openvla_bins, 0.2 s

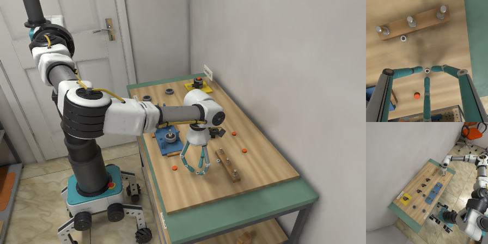R 57 178 1009, 2 81 58, -47 52 -71, 26, tips 0 -19 199, 17 9 200, -16 10 200. Base. Camera 782, -3 -81 -59

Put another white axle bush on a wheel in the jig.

128 130 129 128 129 127 38 128 128 128 128 128 128 128 128 128 128 128 128
